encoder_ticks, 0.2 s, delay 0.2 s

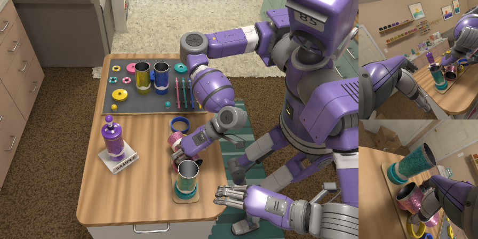R joints 110 6 -100 111 45 -98 79, 440 64 66, 12 -35 -93, 94 33 0, 72, tips 15 3 124, 24 91 126, 6 91 126, -10 41 66. L joints 20 52 44 124 98 -85 -8, 382 321 222, 21 -36 -91, -80 47 -37, 96, tips 15 12 123, 21 -106 124, 4 -106 125, -13 -107 122. Torso joints 455. Base. Camera 622 542 849, -18 -62 -76, -97 23 5
3305,2117,907,3306,2560,934,2946,72,15,3,124,24,91,126,6,91,126,-10,41,66,2277,2643,2544,3455,3167,1081,1953,96,15,12,123,21,-106,124,4,-106,125,-13,-107,122,455,0,0,2048

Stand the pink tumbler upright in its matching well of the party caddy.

3305,2117,907,3305,2560,934,2946,60,15,10,124,24,84,126,6,83,126,-10,41,66,2277,2643,2544,3455,3167,1081,1953,96,15,12,123,21,-106,124,4,-106,125,-13,-107,122,455,0,0,2048
